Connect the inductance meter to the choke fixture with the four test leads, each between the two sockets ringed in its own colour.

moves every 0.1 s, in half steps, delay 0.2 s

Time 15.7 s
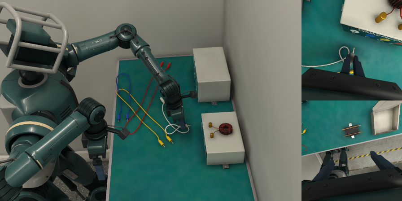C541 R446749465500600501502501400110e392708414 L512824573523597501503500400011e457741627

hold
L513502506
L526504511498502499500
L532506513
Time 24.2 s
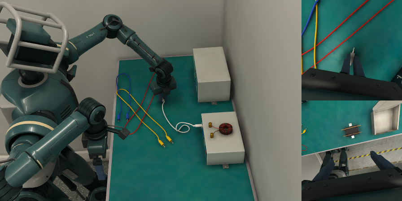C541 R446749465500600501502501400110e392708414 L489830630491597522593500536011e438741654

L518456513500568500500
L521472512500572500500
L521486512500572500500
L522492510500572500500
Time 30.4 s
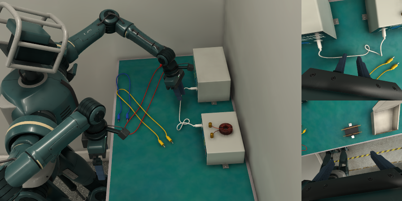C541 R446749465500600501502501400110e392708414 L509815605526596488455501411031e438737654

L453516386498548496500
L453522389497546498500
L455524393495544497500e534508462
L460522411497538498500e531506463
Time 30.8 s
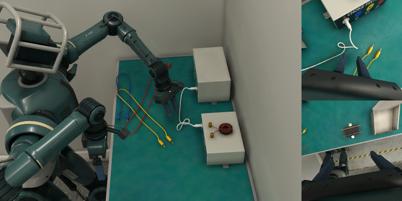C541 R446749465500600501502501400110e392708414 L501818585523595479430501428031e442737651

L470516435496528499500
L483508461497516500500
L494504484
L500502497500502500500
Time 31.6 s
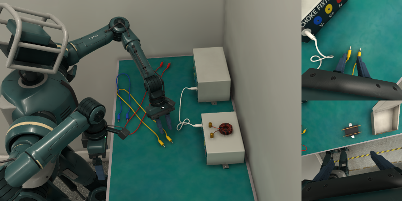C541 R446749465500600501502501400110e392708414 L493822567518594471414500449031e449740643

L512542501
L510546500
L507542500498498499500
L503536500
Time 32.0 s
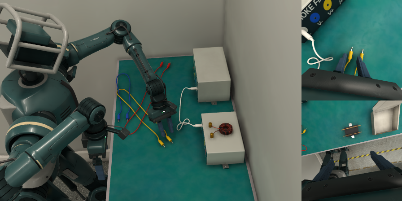C541 R446749465500600501502501400110e392709414 L495830567517594471414500449031e450744641

L500524500
hold
hold
L500500500500500500469
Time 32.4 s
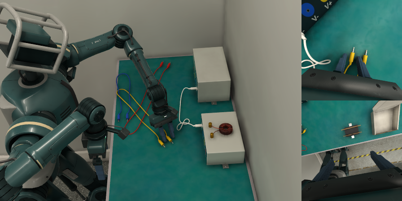C541 R446749465500600501502501400110e392709414 L495835567518594470414500448031e451747640

hold
hold
hold
hold
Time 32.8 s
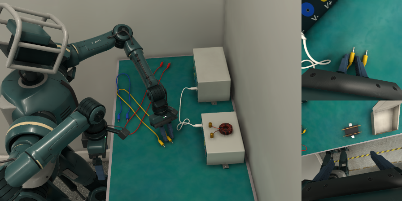C541 R446749465500600501502501400110e392709414 L495835567518594470414500448012e451748640

hold
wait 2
L502470501e499478504
L501442508500498500500
L505424538500488500500
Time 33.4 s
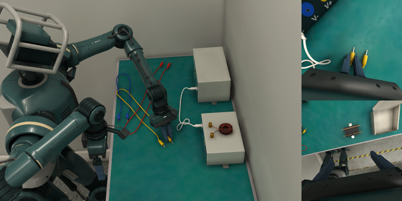C541 R446749465500600501502501400110e392709414 L495835567518594470414500448011e451748640

L508430572500478500500
L513454604500468500500
L514484620499464502500e440488561
L516498628499460502500
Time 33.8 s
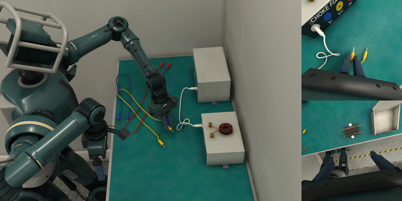C541 R446749465500600501502501400110e392708414 L497820577522594473421500439011e442739650

L517500629502460501500
L516502628502460501500
L516500628500460500500e449504535
L516500628500460500500e452502530
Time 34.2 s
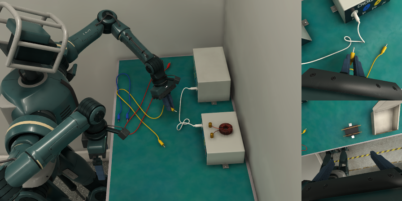C541 R446749465500600501502501400110e392708414 L500819600527594478438500421011e433739659

L516500631500460500500e460500523
L514500630500460500500
L516500628503460500500
L519502626503460500500
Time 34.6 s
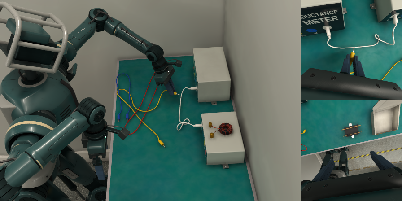C541 R446749465500600501502501400110e392708414 L503819627532594487463499407011e422740666

L525508618500464500500
L541520595500472500500
L554528569500478500500
L557530537
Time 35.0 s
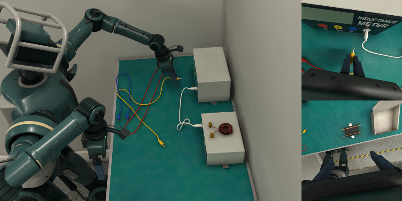C541 R446749465500600501502501400110e392708414 L507820653534594496490500400011e418742668

L547526516501494498500e552512471
L529518503
hold
hold
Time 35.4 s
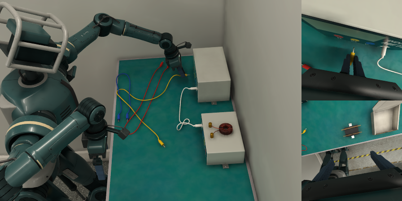C541 R446749465500600501502501400110e392708414 L517826663534594500501499400011e429745662

hold
L510498500
L523498499
L527500499
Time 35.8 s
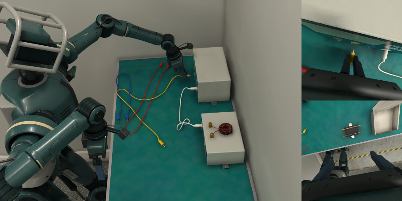C541 R446749465500600501502501400110e392708414 L519827663534594500502500400011e431746661

L526500498
L523498499501500498500
L523498499
L527498499501500496500
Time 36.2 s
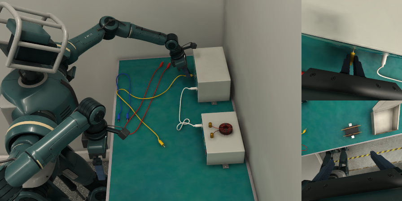C541 R446749465500600501502501400110e392708414 L523827663534594500502500400011e435747658

L527498499
L524498500
L517498500
L507498500501500496500
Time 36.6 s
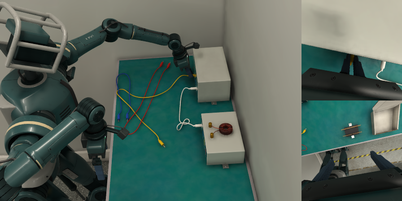C541 R446749465500600501502501400110e392708414 L526827663534594501502500400011e437749655

L496498499500500497500
L494498498
hold
hold
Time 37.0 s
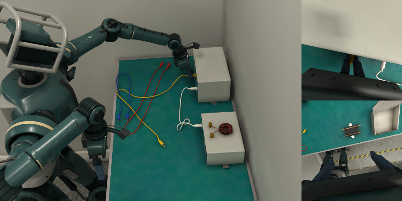C541 R446749465500600501502501400110e392708414 L526827663534594501502500400011e437748656

L498498499500500500500
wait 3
L500500500
hold
hold
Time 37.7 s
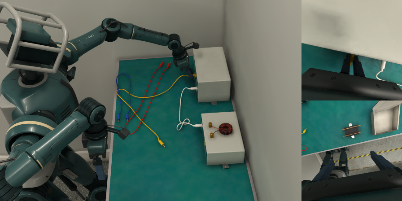C541 R446749465500600501502501400110e392708414 L526827663535594501502500400011e436748656

hold
L500500500500500500510
L500500500500500500506
L500500500500500500511
L493482500
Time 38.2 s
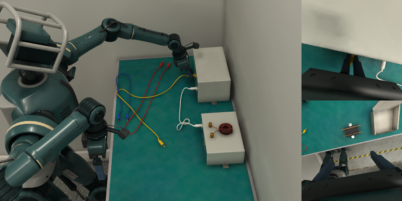C541 R446749465500600501502501400110e392708414 L526827663535594501502500400013e437748656

L486456500500502500509
L474442477499508502500
L463446438500518503500
L457464404500526503500
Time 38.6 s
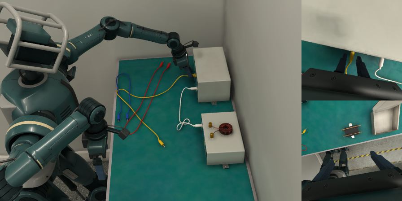C541 R446749465500600501502501400110e392708414 L524821663535594501501500400030e432744659

L455482386500532503500e475476514
L454496380501536506500e492484504
L455502379501536506500e501490498
L458502378499536504500e510490492
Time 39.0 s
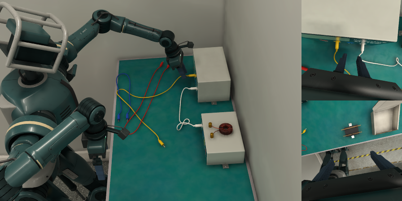C541 R446749465500600501502501400110e392708414 L516814646533594495485501401030e427740663

L457504377499536504500
L455506379502536504500
L454508380502536504500
L457510380502536504500e538490470
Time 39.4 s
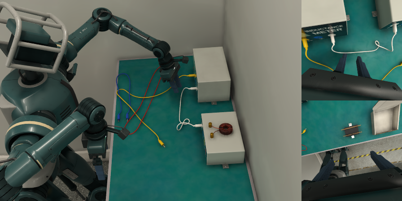C541 R446749465500600501502501400110e392708414 L507815621528595488460500408030e429738661

L459512381502536504500
L457514380502536504500
L456516381502534504500
L455518383500534503500e554498440
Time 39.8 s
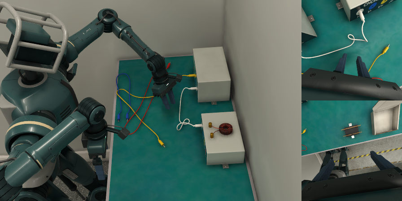C541 R446749465500600501502501400110e392708414 L498817596522596484438501422030e437737655

L457518387500534503500
L464518404502530501500
L474514428502522501500
L484508460502512501500
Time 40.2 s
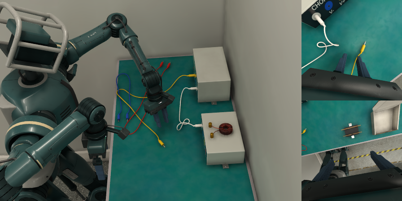C541 R446749465500600501502501400110e392708414 L489820572515597480420500440030e448737643

L494502484
hold
hold
L500504500
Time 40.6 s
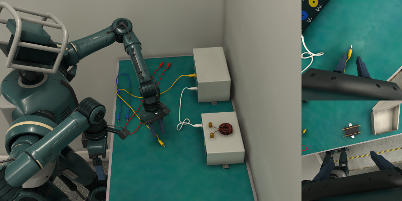C541 R446749465500600501502501400110e392708414 L485822561512597480414500449030e453738636

L504520501
L507536500497500500500
L507544500
L507546500
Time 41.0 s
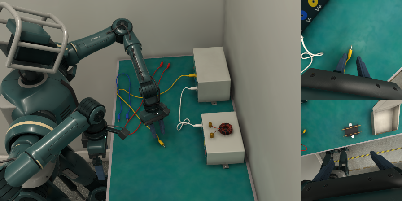C541 R446749465500600501502501400110e392708414 L485824561512597480414500448030e453739636

L506540499
L503530500e506510492
L500516500
L500506500
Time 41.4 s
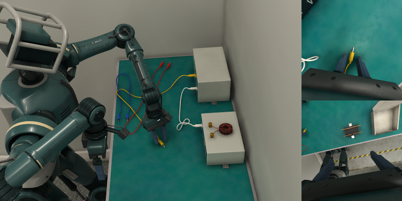C541 R446749465500600501502501400110e392708414 L487833561512597479414499448030e454745635

hold
L500500500500500500470
hold
hold
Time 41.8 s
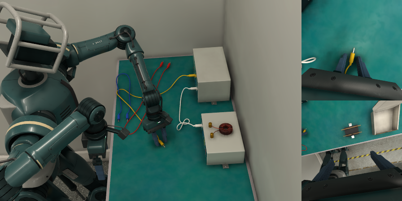C541 R446749465500600501502501400110e392708414 L487835561512597479414499448030e454745634

hold
hold
hold
hold
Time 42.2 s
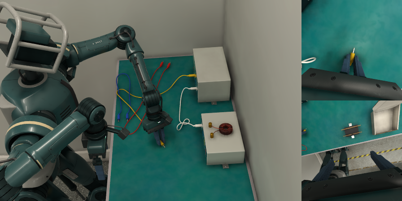C541 R446749465500600501502501400110e392708414 L487835561512597479414499449011e454745634

hold
L502474501
L504446498501494498500
L517430490501472498500
L530432482500450500500
L540452474499434502500e517474461
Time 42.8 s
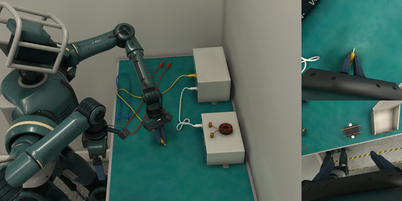C541 R446749465500600501502501400110e392708414 L487830561513597479415500447011e454743635

L543478474500430500500e522484452
L546496476500430500500e523496446
L550502477498432499500e522504444
L559510478498436499500e520514443
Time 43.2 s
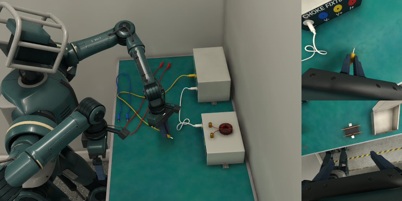C541 R446749465500600501502501400110e392708414 L496820556521597488450500413011e458737625

L567516481500442500500e519520438
L574522485500456500500
L573524490500472500500
L563524497500486497500
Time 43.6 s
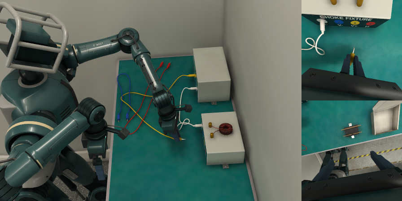C541 R446749465500600501502501400110e392708414 L509822552524597498492500400011e462741613

L549520500500494497500
L529512501
hold
hold
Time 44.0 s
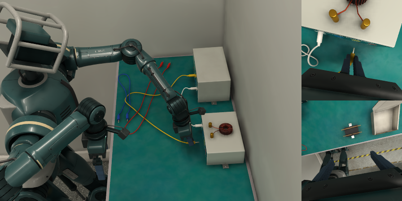C541 R446749465500600501502501400110e392708414 L520827551524597501502500400011e463746607

hold
L510498500
L521498498
L526498498500498500500
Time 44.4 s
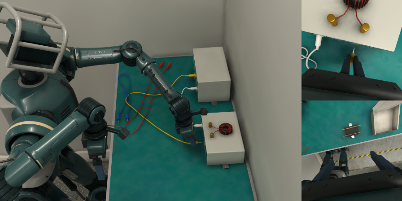C541 R446749465500600501502501400110e392708414 L521827551525597500501500400011e463747606

L524500500
L522500500
L524498500500500497500
L527498499501500496500
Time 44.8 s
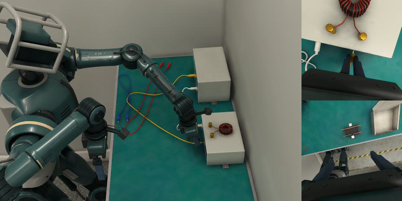C541 R446749465500600501502501400110e392708414 L525827551524597501502500400011e463749603

L529498501500500493500
L526498501
L519498501
L509498501498500496500e502492504
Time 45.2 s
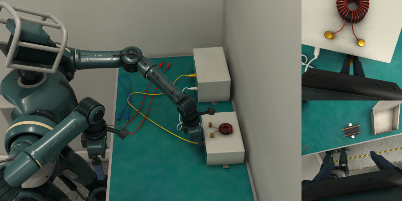C541 R446749465500600501502501400110e392708414 L528827551524597501502501400011e463750600

L497500500498500499500e499490512
L496500499e500492507
hold
hold
